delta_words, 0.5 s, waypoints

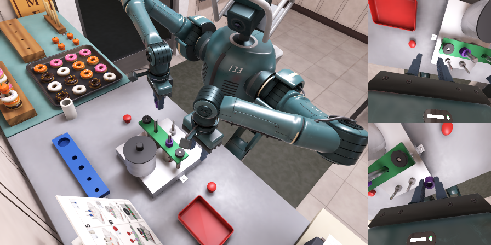R -40 631 616, 0 100 0, -44 0 90, 24. L 91 599 396, 1 100 0, -66 0 75, 38. Base. Camera 771, 6 76 64, 100 -8 0

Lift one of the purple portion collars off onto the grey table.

R right 1 down 94 away 68 cw 13 close 23 L left 62 up 39 away 41 ccw 1 B500500500
